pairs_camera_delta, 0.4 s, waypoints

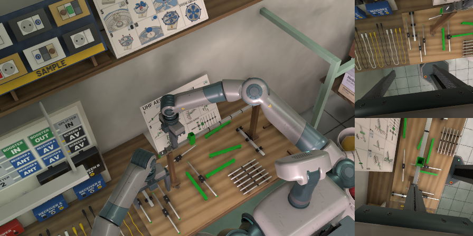R -14 115 1661, 7 64 76, 59 59 -55, 2. L -98 309 1442, 7 64 77, 85 -44 30, 128. Base. Camera 1666, -6 -64 -77

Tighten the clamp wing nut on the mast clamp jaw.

R: position x=+0 y=-3 z=-3 rotation rx=-0.3 ry=-4.9 rz=-6.0 grip=+38 | L: position x=+0 y=+0 z=+0 | base forward=+0 left=+0 turn_left=+0.0
